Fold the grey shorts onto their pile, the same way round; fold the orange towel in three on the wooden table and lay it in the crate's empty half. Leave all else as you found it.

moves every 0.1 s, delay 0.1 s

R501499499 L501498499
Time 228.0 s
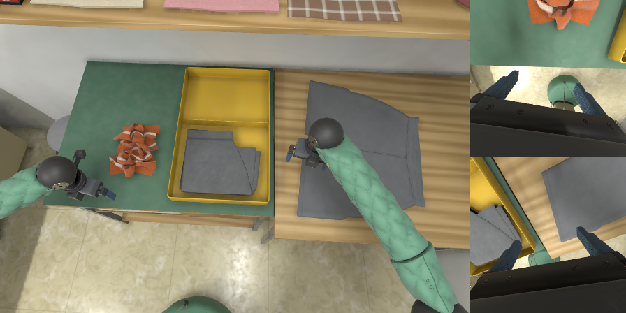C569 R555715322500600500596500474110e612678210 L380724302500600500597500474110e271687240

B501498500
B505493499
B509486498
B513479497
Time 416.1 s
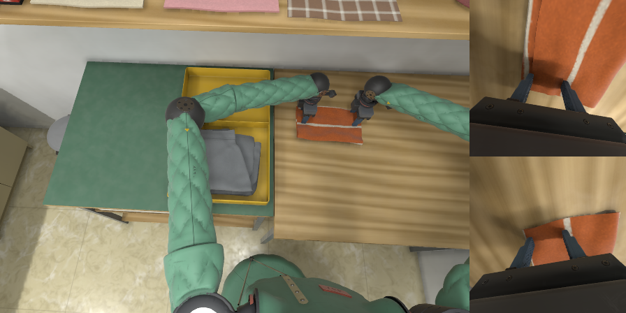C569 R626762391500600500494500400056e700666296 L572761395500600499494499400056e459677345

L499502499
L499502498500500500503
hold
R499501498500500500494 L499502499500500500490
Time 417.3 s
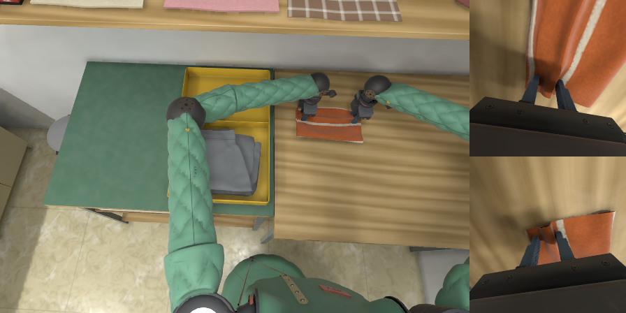C569 R626762391500600499493499400032e699666296 L572762395499600499493499400033e459677345

R499502498500500500490
R500501498500500500490
hold
R499502499500500500493 L499502499500500500492
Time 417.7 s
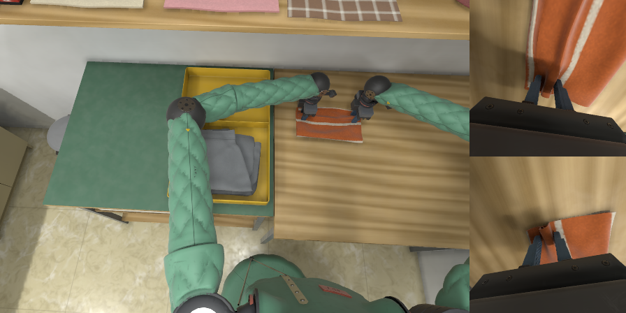C569 R626762391500600500493500400025e700666296 L572762395499600499493499400026e459677345

hold
hold
hold
R499501498499500500492 L499502498500500499493
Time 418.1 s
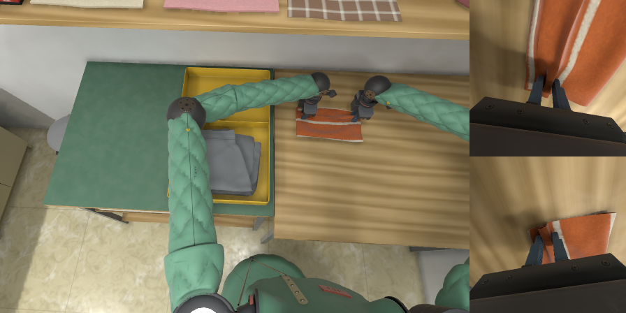C569 R626762391500600500493500400019e700666296 L572762395499600499494499400019e459677345

hold
hold
R500502498
R500502498500500500493 L499502499500500500493
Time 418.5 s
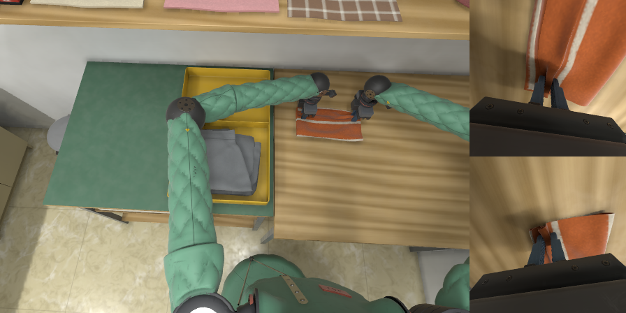C569 R626762391500600499493499400013e699666296 L572762395500600499493499400014e459677345

R499502498500500500493 L499502499500500500493
R499502499500500500497
hold
R499502498500500500494 L498503498499500500494
hold
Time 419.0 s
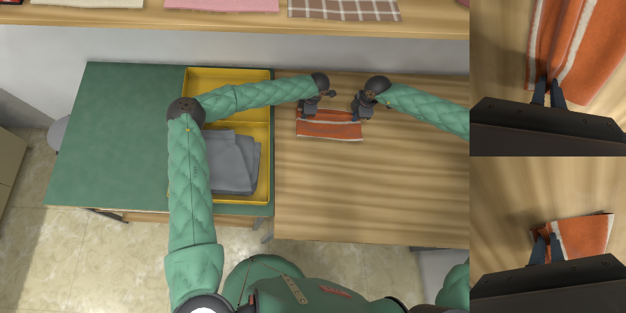C569 R626762391500600500493500400011e700666296 L572762395500600499493499400010e459677345

L499502499
R499501498499500500495
R499501498499500500495
R499502499500500500495
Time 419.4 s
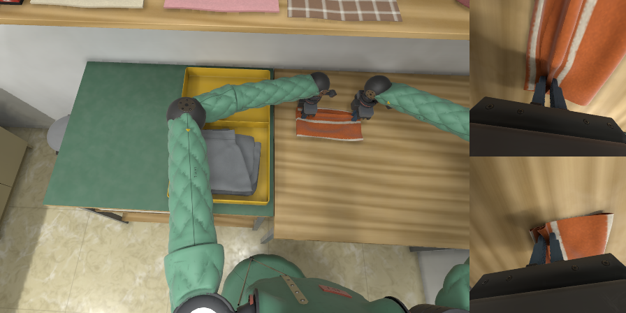C569 R626762391500600499493499400009e700666296 L572762395499600499494499400010e459677345

hold
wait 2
R499501498500500500510 L498502498500500500510
R499501498500500500505 L498502498500500500504
hold
